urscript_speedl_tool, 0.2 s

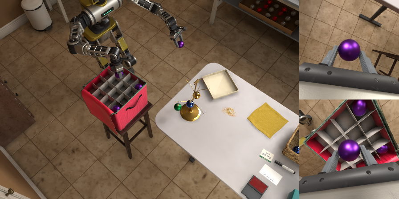R -250 1519 1066, 0 100 0, 42 0 -91, 59. L 190 1717 1488, 34 92 -21, -54 0 -84, 58. Base. Camera 2569, -3 87 49, 100 3 0

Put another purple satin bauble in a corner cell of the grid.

speedl(in_tool([0.000, 0.000, 0.000, 0.00, 0.00, 0.00]), a=5) # right
rq_move(126) # right
speedl(in_tool([0.000, 0.000, 0.000, 0.00, 0.00, 0.00]), a=5) # left
rq_move(125) # left
set_base([0.026, -0.004, -0.56])
